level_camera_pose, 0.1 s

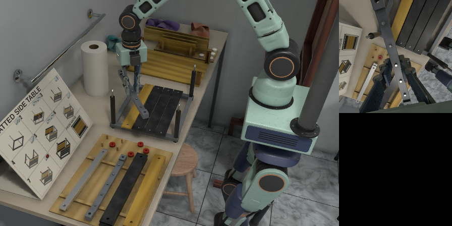R -86 814 1137, 1 100 1, 92 -1 39, 21. Camera 1049, 4 63 78, 100 -7 0
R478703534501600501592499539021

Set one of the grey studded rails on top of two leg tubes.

R483702546502600501585498552011
